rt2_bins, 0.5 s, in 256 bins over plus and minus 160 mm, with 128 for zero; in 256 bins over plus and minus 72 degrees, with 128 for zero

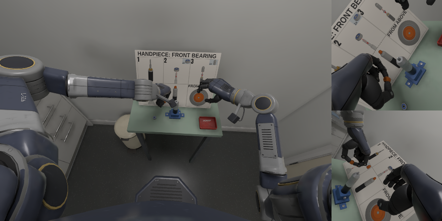R 495 -149 195, 34 35 -87, 59 64 49, 38, tips 15 20 124, 21 73 126, 4 74 125, -12 74 122, -27 76 109. L 497 31 127, 2 1 -100, -89 45 -2, 3, tips 18 -34 106, 20 -58 108, 6 -45 63, -10 -43 56, -22 -42 51. Base. Head 3 58. Camera 102 3 693, 52 3 -85, 5 -100 0

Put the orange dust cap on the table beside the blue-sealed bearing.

0 129 190 119 103 151 128 155 128 128 128 128 128 128 128 128 128 128 128 128 128 128 128 123 194 74 128 124 124 255 128 128 128 128 128 128 128 128 128 128 128 128 128 128 128 128 128 128 128 128
